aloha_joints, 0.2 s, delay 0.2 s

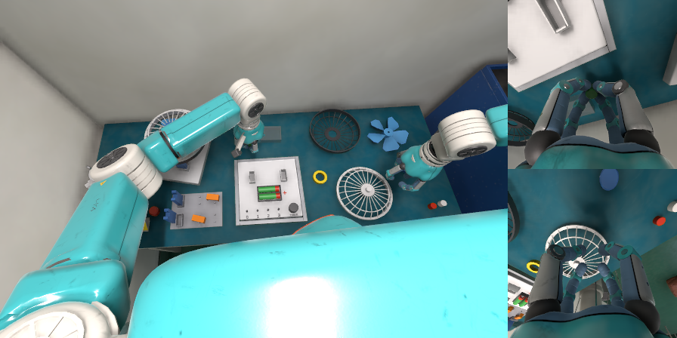R joints 74 73 -108 134 63 -58 -96, 282 -296 99, -1 0 -100, -100 1 1, 28, tips 0 -21 123, 21 0 123, 0 21 123, -21 0 123. L joints 52 22 -59 82 54 -90 -11, 452 93 55, 1 0 -100, -30 95 0, 9, tips 0 10 122, 12 0 122, 0 -12 122, -11 0 122. Torso joints 517. Base. Camera 110 109 694, 38 -3 -93, -12 -99 -2
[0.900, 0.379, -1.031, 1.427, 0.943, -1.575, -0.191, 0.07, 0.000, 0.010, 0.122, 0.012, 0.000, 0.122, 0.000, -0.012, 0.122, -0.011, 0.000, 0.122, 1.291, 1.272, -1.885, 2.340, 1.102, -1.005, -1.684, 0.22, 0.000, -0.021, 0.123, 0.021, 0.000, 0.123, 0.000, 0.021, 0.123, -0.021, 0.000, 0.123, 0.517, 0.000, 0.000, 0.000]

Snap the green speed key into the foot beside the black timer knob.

[0.890, 0.421, -1.147, 1.727, 0.967, -1.624, -0.418, 0.00, 0.000, -0.016, 0.101, -0.024, 0.000, 0.090, 0.000, 0.025, 0.089, 0.025, 0.000, 0.089, 1.291, 1.272, -1.885, 2.341, 1.102, -1.005, -1.684, 0.23, 0.000, -0.021, 0.123, 0.021, 0.000, 0.123, 0.000, 0.021, 0.123, -0.021, 0.000, 0.123, 0.517, 0.000, 0.000, 0.000]
